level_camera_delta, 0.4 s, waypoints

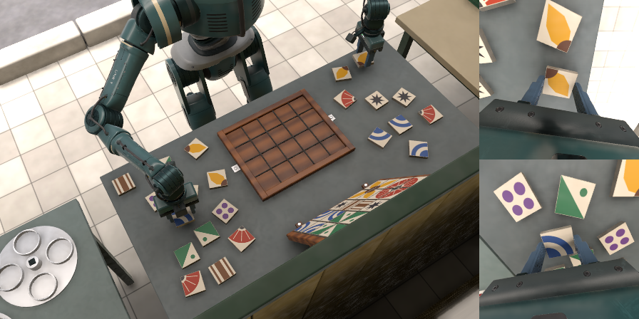R -206 1179 503, 1 100 0, 92 -1 40, 55. L 391 1180 1082, 1 100 0, -30 0 95, 55. Base. Camera 1220, -3 87 50, 100 3 0

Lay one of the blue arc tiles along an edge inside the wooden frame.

R583476597500493501492 L399478419499488500492 B500500500
